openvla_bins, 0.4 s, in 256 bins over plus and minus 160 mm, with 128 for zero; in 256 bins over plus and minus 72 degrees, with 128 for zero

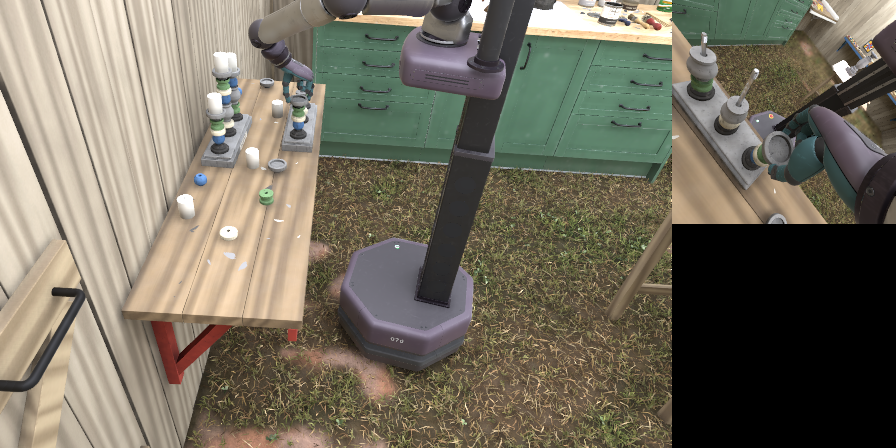R -115 -394 1485, -6 76 65, 93 -19 31, 34, tips 15 12 124, 15 78 125, 7 45 63, -10 43 56, -22 42 51. Base. Camera 1625, 6 -77 -64

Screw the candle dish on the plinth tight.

128 128 127 127 135 133 99 128 111 130 126 145 130 128 128 128 128 128 128 128 128 128 128 128 128
